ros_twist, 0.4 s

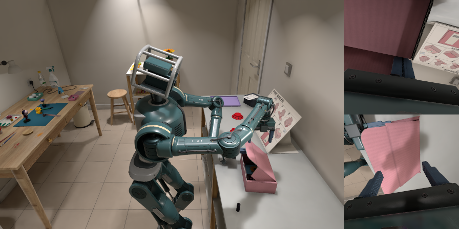R 539 -4 246, 3 -1 -100, 100 6 3, 90. L 516 91 96, 100 -1 -5, 1 100 0, 2. Base. Camera 262 -968 935, -15 86 -49, 99 14 -5

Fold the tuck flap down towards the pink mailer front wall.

right_twist: {linear: {x: 0.004, y: 0.016, z: 0.001}, angular: {x: 0.01, y: 0.04, z: -0.06}}
right_gripper: {position: 0.090}
left_twist: {linear: {x: 0.000, y: 0.000, z: 0.000}, angular: {x: 0.00, y: 0.00, z: 0.00}}
left_gripper: {position: 0.000}
cmd_vel: {linear: {x: 0.000, y: 0.000}, angular: {z: 0.000}}
